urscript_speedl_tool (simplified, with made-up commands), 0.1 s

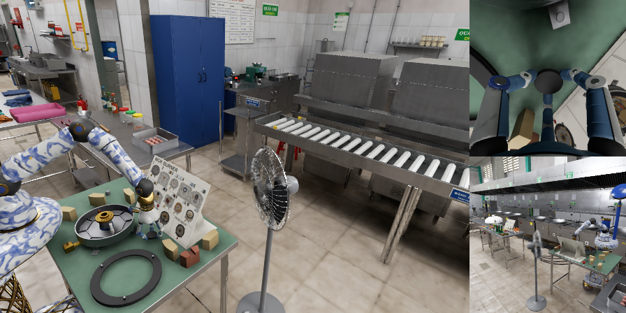R -353 859 932, 1 100 0, 73 0 69, 41, tips 0 -28 147, 26 15 146, -25 15 147. Base. Camera 880, 1 44 90, 100 -3 0

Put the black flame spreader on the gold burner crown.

speedl(in_tool([0.036, -0.029, -0.205, 0.00, 0.00, 0.00]), a=5)
rq_move(207)
set_thumb([0.000, 0.000, 0.000])
set_index([0.000, 0.000, 0.000])
set_middle([0.000, 0.000, 0.000])
set_base([0.000, 0.000, 0.00])
